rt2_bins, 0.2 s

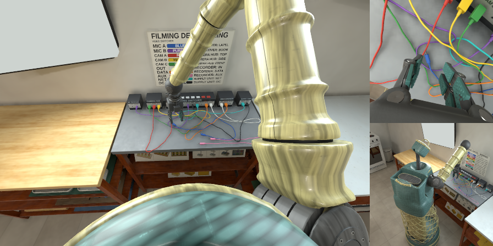R 688 -222 70, 0 0 -100, -11 -99 0, 50. Base. Head -24 49. Camera 122 -32 702, 60 -27 -75, -40 -91 0

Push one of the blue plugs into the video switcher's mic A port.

0 126 131 128 128 128 185 141 128 128 128 128 128
